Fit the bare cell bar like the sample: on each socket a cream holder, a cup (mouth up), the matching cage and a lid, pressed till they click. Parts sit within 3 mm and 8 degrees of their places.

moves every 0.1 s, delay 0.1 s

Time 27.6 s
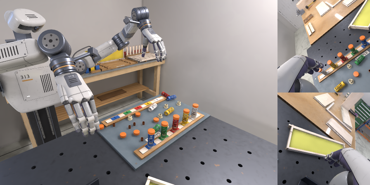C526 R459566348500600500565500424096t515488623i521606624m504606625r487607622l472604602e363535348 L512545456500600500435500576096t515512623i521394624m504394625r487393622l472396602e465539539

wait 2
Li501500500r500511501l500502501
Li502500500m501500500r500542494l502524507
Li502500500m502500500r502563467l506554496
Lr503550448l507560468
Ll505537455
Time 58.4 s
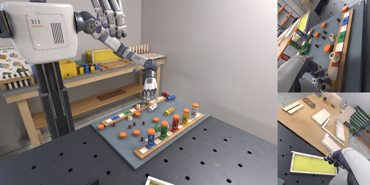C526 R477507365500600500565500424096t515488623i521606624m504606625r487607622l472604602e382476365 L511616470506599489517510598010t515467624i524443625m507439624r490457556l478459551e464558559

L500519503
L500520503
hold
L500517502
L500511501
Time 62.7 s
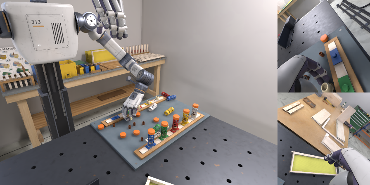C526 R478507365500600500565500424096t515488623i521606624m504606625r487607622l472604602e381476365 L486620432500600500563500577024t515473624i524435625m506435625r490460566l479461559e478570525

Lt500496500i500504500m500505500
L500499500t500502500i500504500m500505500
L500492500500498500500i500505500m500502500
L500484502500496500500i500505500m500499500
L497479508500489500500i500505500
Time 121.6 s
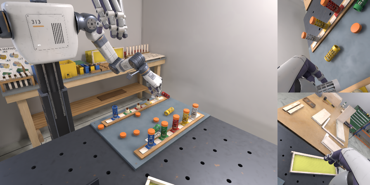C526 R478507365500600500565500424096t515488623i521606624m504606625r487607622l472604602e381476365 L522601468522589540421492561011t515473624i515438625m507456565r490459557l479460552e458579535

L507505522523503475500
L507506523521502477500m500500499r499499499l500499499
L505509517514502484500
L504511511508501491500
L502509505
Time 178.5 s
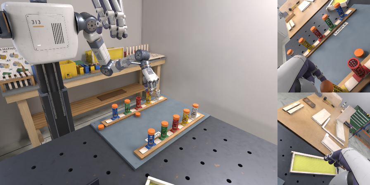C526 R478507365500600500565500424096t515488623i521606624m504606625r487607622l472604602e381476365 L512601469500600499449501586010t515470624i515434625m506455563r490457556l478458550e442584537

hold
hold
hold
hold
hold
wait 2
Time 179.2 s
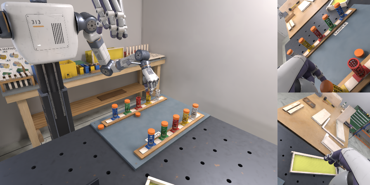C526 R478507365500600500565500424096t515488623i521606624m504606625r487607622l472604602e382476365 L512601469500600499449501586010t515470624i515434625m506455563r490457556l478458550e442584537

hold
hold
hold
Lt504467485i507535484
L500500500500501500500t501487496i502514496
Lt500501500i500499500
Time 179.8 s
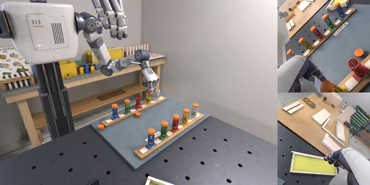C526 R478507365500600500565500424096t515488623i521606624m504606625r487607622l472604602e382476365 L512601469500600499449501586010t515470624i515434625m506455562r490457556l478458550e442584537

Lt500502500i500497500
Lt500504500i500495500
L500498500t500512500i500489500m500501505r500500503l500501501
L500490499500501500500t500512500m500502507r500501504l501502505
L498481496500503500500t500507500i500497500m500502507r500502507l500502504
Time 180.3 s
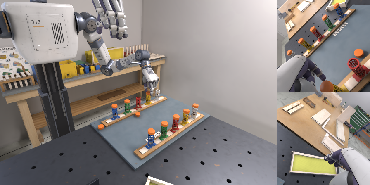C526 R478507365500600500565500424096t515488623i521606624m504606625r487607622l472604602e382476365 L512600469500600499450501587024t515479624i515424625m506456565r490457558l478459551e442584537

L492481485500511500500m500500506r500501504l501501506
L485487472500520500500t500499500m500499505r500500503e522496491
L481494463500528500500r500500502l501500504e526496487
L479499461500533500500r500500502l500500502e529494485
L480504462500535500500e529493484
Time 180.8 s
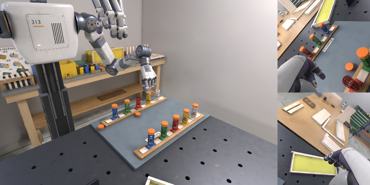C526 R478507365500600500565500424096t515488623i521606624m504606625r487607622l472604602e382476365 L506594457500600499479501598028t515483624i515424625m506457574r490459564l479461559e452582534

L481510464500536500500r500501501e527494480
L483519469500535500500r500501501e522495479
L486528474500534500500e517497479
L490535482500530500500
L494537489500524500500
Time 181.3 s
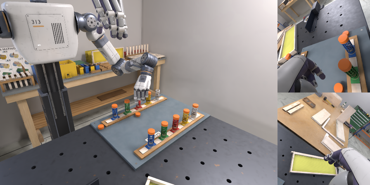C526 R478507365500600500565500424096t515488623i521606624m504606625r487607622l472604602e382476365 L498603441500600500540500592028t515483624i515424625m506456574r490459565l479461559e464579525

L498532496499515500500
L500524499499507500500
L499513500
L499504500
hold
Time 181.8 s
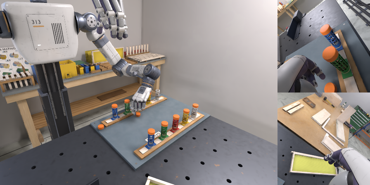C526 R478507365500600500565500424096t515488623i521606624m504606625r487607622l472604602e382476365 L497615439500600500557500582028t515483624i515424625m506456574r490460566l479461559e466580521

hold
L501506500t500496500i500505500
L501511500
L500511500500500499500t500496500i500505500
L500507500500500499500t500497500i500505500
Lt500497500i500505500
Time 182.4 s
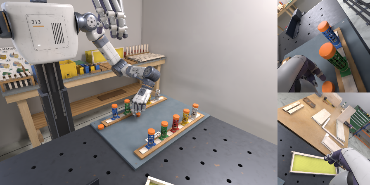C526 R478507365500600500565500424096t515488623i521606624m504606625r487607622l472604602e382476365 L497618439500600500556500583022t515479624i515428625m506456574r490460566l479461559e465580521

L500502500t500497500i500505500
Lt500497500i500505500
L500500500t500497500i500505500
Lt500497500i500503500
L500498500t501486497i502515495m500500499r500500499l500500499
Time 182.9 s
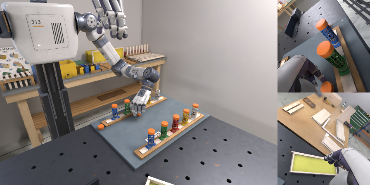C526 R478507365500600500565500424096t515488623i521606624m504606625r487607622l472604602e382476365 L497619439500600500556500583015t515476624i515435626m507456574r490460566l479461559e465580521

L500489500500498500500t503470490i505530487m500500497r500500497l500500497
L500478501500495500500t505458480i508540477l501500497
L500467503500487500500i507538478m500500497r500500497
L500460506500479500500t507459480i506540477m500500497r500500497l501499498e492502511
L500459515500472500500m500500497l500500498e485504516
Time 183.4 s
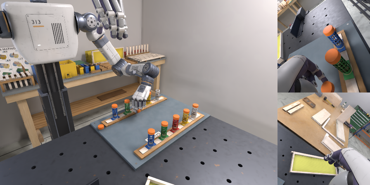C526 R478507365500600500565500424096t515488623i521606624m504606625r487607622l472604602e381476365 L497611440501600500549500587011t513473624i517437625m507456571r490460562l479461556e465580523

L501463524500469500500m500500497r500500497l500500498
L501476531500473500500t506460481m500500497l500500498
L501490533500479500500m500500497r500499497l500499498
L501501525500487501500
L501506515500493501500m500500497l500499498
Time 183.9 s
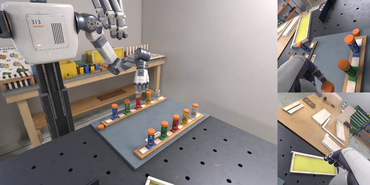C526 R477507365500600500565500424096t515488623i521606624m504606625r487607622l472604602e381476365 L497596452501600500505500600011t515472624i515436625m507456566r490459558l479460553e455581534

L501505505m500499498r499499499
L500503501
hold
Lm500499499r500499499l500499500
hold
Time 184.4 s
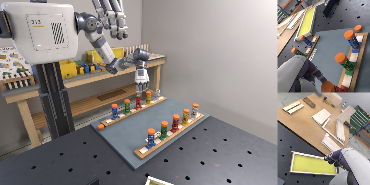C526 R478507365500600500565500424096t515488623i521606624m504606625r487607622l472604602e381476365 L497598456500600500499500600011t515472624i515436625m507455563r490458556l478459551e452581537

L501500500
L501501500500500499500
L501503500
L500505500
L500506500
L500506500
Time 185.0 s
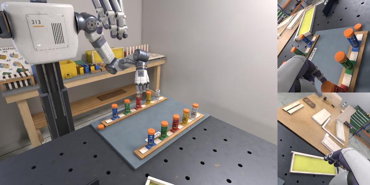C526 R478507365500600500565500424096t515488623i521606624m504606625r487607622l472604602e382476365 L497599456501600500499500600012t515472624i515436625m507455562r490457556l478458551e451581537

L500506500
L501507500
L501510501
L501513502
L501515502
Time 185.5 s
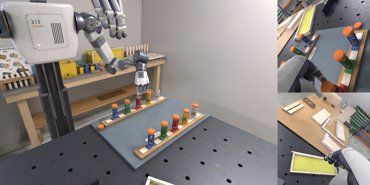C526 R477507365500600500565500424096t515488623i521606624m504606625r487607622l472604602e382476365 L497601456502600499499501600011t515472624i515436625m507455562r490457556l478458551e450581537

L501516502
L501512501
L501507501
L501504500e498502498
L500501500e498502497
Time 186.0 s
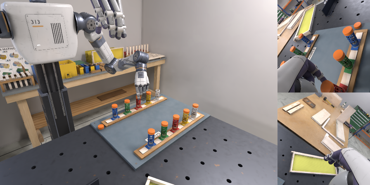C526 R477507365500600500565500424096t515488623i521606624m504606625r487607622l472604602e381476365 L497601456502600499499501600011t515471623i515436625m507455562r490457556l478458551e450581538

L500500500
hold
L500501500
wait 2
Lt503469487i506533485
L500500500500499500500t501489497i502512497
Lt500501500i500499500
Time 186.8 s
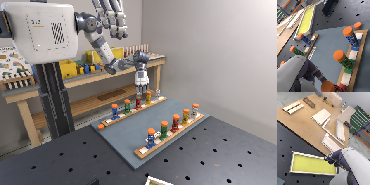C526 R478507365500600500565500424096t515488623i521606624m504606625r487607622l472604602e382476365 L497601456501600500499500600011t515472623i515436625m507455562r490457556l478458551e450582537

Lt500503500i499497500
Lt500504500i499495500
L500498500t500511500i500488500m500501505r500500503l501502503
L499489500501499500500t500509501i500491500m500501506r500501504l500501503
L496479496500498500500t500505501m500500506r500502507l500501504
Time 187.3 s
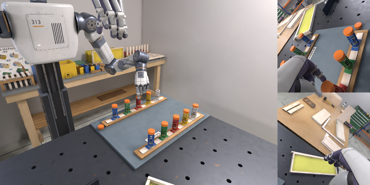C526 R478507365500600500565500424096t515488623i521606624m504606625r487607622l472604602e382476365 L497601456501600500498500600021t515478624i515428626m507455564r490457557l478458552e450582537

L483480483500493500500m499500506
L469487469500487500500m499501505r500499503
L457494460500481500500i500501500m500501504r500500502l500500502e478519468
L454497457500477500500r500500502e469522460
L452499455500473501500
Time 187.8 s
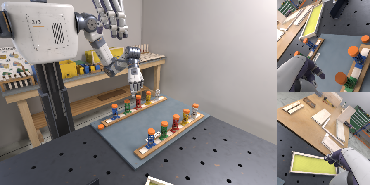C526 R478507365500600500565500424096t515488623i521606624m504606625r487607622l472604602e382476365 L487593445501600501481500598028t515483625i515423625m506456573r490459564l478460556e448585529

L454500455500472501500m500500501r500501501l501500501e476513459
L454505455500471500500e492506467
L456511457500472500500e504502470
L459520461499475500500l500501501e505501472
L464529466499478500500e505500476
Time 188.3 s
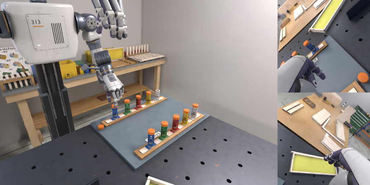C526 R477507365500600500565500424096t515488623i521606624m504606625r487607622l472604602e382476365 L463595422500600501437499578028t515483625i515424625m506457574r490460566l479460558e439592509

L475536477500482500500e502499486
L486537487500487501500l501500501e497500496
L494532495499493501500e501500503
L497525499499497500500e509499506
L500513500500499500500e510498504
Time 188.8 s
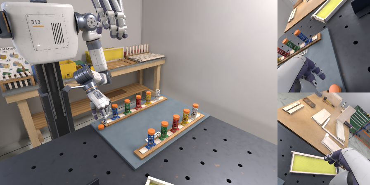C526 R477507365500600500565500424096t515488623i521606624m504606625r487607622l472604602e382476365 L452612411500600501418499558028t515483625i515424625m506457574r490460566l479460559e440592503

L501505500
hold
hold
hold
L500505500t500494500i500505500
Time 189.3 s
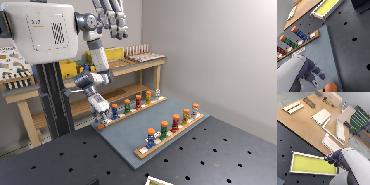C526 R478507365500600500565500424096t515488623i521606624m504606625r487607622l472604602e382476365 L452615411500600501418499557028t515483625i515424625m506457574r490460566l479460559e442591504

L499510500499500500500
L499511500t500494500i500505500
L500508500t500494500i500506500
Lt500495500
Lt500494500i500506500
